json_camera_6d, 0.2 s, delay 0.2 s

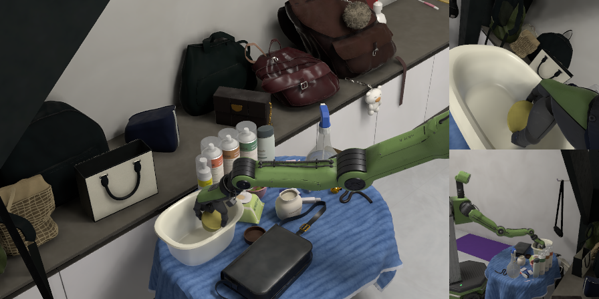R -37 201 1888, 6 79 61, -90 -23 38, 37, tips 15 10 125, 15 82 125, 6 43 73, -10 40 65. Camera 1363, -5 -80 -60
{"arm": {"position": [-0.037, 0.201, 1.888], "rotation": [-0.437, 0.570, -0.696, -0.898, -0.227, 0.378], "gripper": 0.037, "thumb": [0.015, 0.010, 0.125], "index": [0.015, 0.082, 0.125], "middle": [0.006, 0.043, 0.073], "ring": [-0.010, 0.040, 0.065]}}

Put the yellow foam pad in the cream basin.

{"arm": {"position": [-0.035, 0.226, 1.906], "rotation": [-0.438, 0.560, -0.704, -0.898, -0.226, 0.379], "gripper": 0.035, "thumb": [0.015, 0.012, 0.125], "index": [0.015, 0.081, 0.125], "middle": [0.006, 0.043, 0.072], "ring": [-0.010, 0.040, 0.065]}}
